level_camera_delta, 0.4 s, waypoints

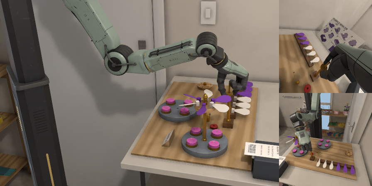R 317 609 1277, -2 99 14, 97 -1 25, 15, tips 19 30 149, 21 76 151, 8 52 89, -13 48 79. Base. Camera 1622, -3 42 91, 100 6 0

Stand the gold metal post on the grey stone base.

R482463525500500500485t502517496i502485495m500500493r500500494 B500500500
